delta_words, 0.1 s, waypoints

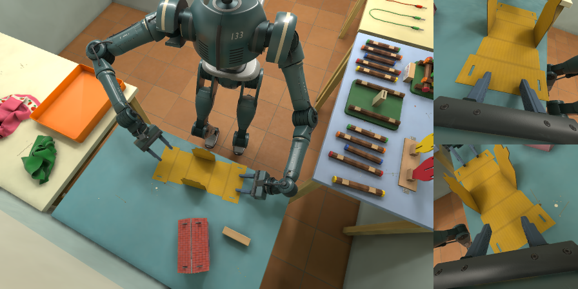R -250 856 349, 55 74 -39, -63 6 -78, 57. L 78 928 231, -81 55 22, 27 1 96, 55. Base. Camera 945, -3 91 41, 100 3 0

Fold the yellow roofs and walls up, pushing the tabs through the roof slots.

R left 26 down 28 tipnear 5 ccw 10 tipright 7 L right 1 away 1 cw 1 tipright 1 B500500500
